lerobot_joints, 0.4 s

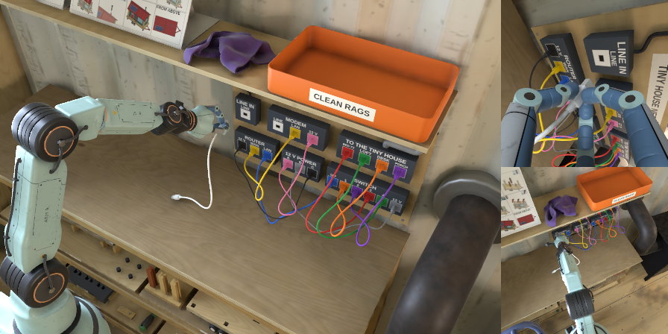R joints 8 10 106 -43 2 84, 635 -98 316, 81 -15 -57, 32 -69 65, 6, tips 0 -16 146, 4 2 141, -10 8 145. Torso joints 283. Base. Camera -338 -801 1298, 61 38 -70, 52 -85 0
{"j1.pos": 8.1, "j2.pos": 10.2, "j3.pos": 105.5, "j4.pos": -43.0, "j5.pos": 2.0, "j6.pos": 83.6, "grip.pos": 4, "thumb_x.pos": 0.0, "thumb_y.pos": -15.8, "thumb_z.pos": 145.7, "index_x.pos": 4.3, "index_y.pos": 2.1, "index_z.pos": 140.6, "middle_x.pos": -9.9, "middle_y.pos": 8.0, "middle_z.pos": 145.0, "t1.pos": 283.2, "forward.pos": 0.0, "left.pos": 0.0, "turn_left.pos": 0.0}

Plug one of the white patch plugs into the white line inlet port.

{"j1.pos": 7.7, "j2.pos": 14.6, "j3.pos": 98.5, "j4.pos": -25.7, "j5.pos": 7.5, "j6.pos": 68.5, "grip.pos": 0, "thumb_x.pos": 1.0, "thumb_y.pos": -6.7, "thumb_z.pos": 141.7, "index_x.pos": 6.3, "index_y.pos": 3.2, "index_z.pos": 141.7, "middle_x.pos": -7.0, "middle_y.pos": -2.0, "middle_z.pos": 142.1, "t1.pos": 283.2, "forward.pos": -0.1, "left.pos": 0.0, "turn_left.pos": 0.0}
